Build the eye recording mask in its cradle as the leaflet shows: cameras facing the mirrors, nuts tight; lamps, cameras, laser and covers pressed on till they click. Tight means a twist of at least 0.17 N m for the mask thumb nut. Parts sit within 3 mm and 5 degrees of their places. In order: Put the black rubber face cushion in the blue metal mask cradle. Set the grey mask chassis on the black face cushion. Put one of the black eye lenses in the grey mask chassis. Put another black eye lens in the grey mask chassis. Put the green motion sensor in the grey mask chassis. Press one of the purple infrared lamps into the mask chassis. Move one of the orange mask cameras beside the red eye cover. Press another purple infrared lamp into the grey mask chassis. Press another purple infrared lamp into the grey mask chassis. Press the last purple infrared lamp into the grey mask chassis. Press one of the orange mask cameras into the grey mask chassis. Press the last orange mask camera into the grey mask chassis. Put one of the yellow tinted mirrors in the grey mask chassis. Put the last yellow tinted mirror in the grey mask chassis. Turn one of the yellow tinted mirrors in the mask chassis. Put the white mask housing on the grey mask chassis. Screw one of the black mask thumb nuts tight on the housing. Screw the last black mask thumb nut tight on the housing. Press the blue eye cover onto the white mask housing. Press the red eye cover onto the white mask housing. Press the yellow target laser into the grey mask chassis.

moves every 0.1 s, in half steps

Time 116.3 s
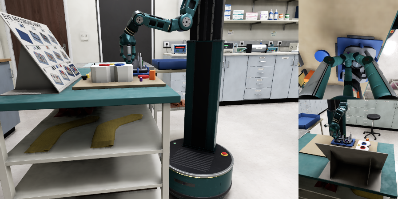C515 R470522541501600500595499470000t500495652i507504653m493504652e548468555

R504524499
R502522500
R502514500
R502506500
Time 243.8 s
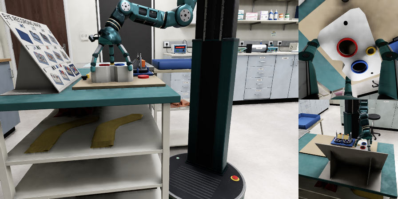C515 R460522463500600500578500563148t500416652i573542653m427542652e536468495

hold
Rt500505501i498499500m503498501
Rt500510501i493496500m508495501
Rm507496501
Rt500505502i493496503m508495503
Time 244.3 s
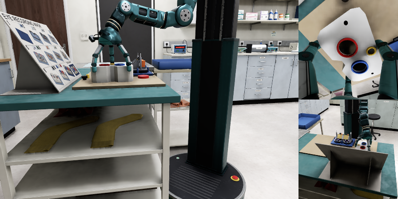C515 R460522463500600500578500563142t500422653i569540652m432540653e536468495

Rt500513504i481489506m518489505
Rt500522504i467481506m531483505
Rt500523503i465480505
Ri464479504m523487502
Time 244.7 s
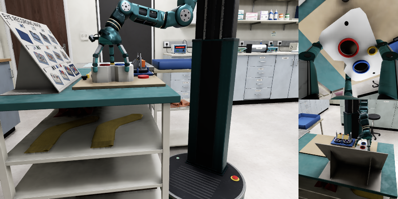C515 R460521463500600500578500563132t500426655i570541653m441534656e536468495

Ri466480505m520490502
Ri466479505m520490502
Rt501519502i466479505m520491502
R500498502t501519502i466478505m520491501
R501486504t501519502i466478505m520492501
R497472508507496503500t501519502i466477505m519493501
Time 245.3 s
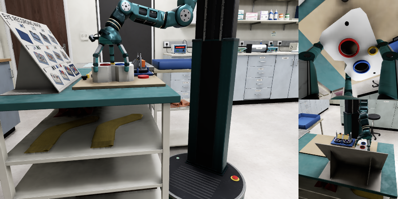C515 R460521463500600500578500563131t500427655i571541653m442533656e536468495

R490466526515484508500t502519502i466476505m518494501
R484470545528470512500t502519502i466476505m518495501
R481468565540458512500t502519502i466475505m518495501
R481466580548448511500t502518502i466475505m518496501
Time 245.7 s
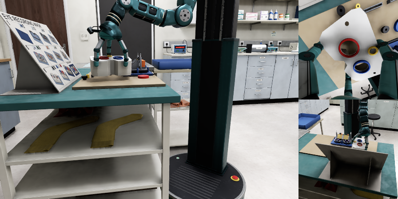C515 R457514472491598517564492576131t500427655i571541653m443533656e536468495

R482464583552442509500t502519502i466474505m518496501
R483464579551438505500t502519502i466474505m517497501
R484462571549438501500t503519502i465474505m517498501
R485462561546438499500t503519502i465473505m517498501
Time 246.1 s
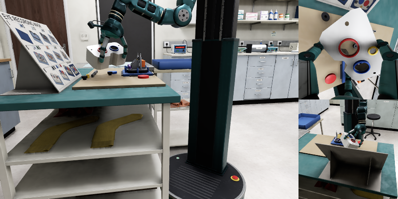C515 R453506490473586543528464589131t500427655i571541653m442533656e535468497

R483462553544438498500t503519502i465473505m516499501
R482462545542436496500t503518502i465473505m516499501
R483464535538436495500t503518502i465472505m515500501
R482466529536438495500t503518502i465472505m515501501
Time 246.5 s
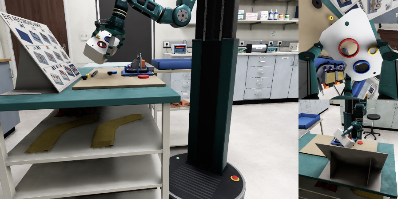C515 R449499500453573550487438578131t500427655i571541653m442533656e535468498

R481468521532438495500t503519502i465472505m514501501
R482470513530438496500t503518502i465471505m514502501
R483470507528440496500t503518502i465471505m514502501
R484472502526440498500t503518502i465470505m514503501
